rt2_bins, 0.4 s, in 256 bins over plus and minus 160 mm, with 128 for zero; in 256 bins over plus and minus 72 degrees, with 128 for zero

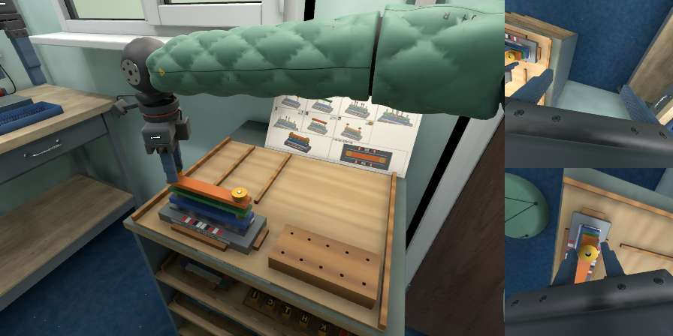R 655 153 129, 0 0 -100, 91 40 0, 38. L 589 404 324, 0 0 -100, 0 100 0, 110. Base. Camera 309 -170 431, 76 32 -56, 37 -93 -3

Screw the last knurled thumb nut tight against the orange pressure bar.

0 128 128 128 128 128 211 166 128 128 128 128 128 128 0 128 128 128
